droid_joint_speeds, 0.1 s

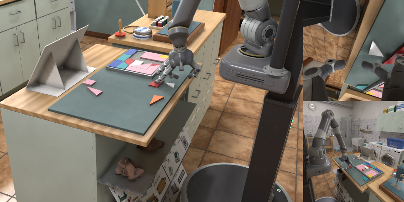R joints -54 27 -30 140 -19 31 5, 358 42 50, -3 -36 -93, 92 35 -16, 43, tips 0 -34 158, 30 125 157, 0 32 160, -30 125 157. Torso joints 780. Base. Camera -216 1496 756, 40 -78 -48, -88 -48 5

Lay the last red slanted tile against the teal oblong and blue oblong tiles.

[-0.09, -0.06, 0.01, -0.03, -0.02, 0.13, 0.03, 0.72, 0.000, 0.000, 0.000, 0.000, -0.025, 0.025, 0.000, 0.000, 0.000, 0.000, 0.000, 0.000, 0.000, 0.000, 0.000, 0.00]
